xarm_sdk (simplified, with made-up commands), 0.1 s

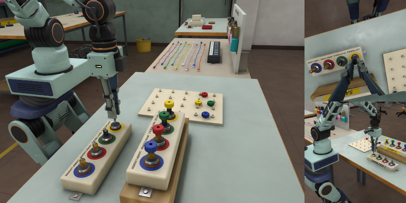R 385 -203 959, 0 0 -100, -1 100 0, 13. Base. Camera 661 -720 1277, -26 85 -46, 96 27 -3
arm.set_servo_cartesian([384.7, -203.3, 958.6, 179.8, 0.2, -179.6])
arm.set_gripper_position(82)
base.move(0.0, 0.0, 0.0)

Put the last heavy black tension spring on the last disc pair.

arm.set_servo_cartesian([384.7, -203.3, 952.6, 179.8, 0.2, -179.6])
arm.set_gripper_position(65)
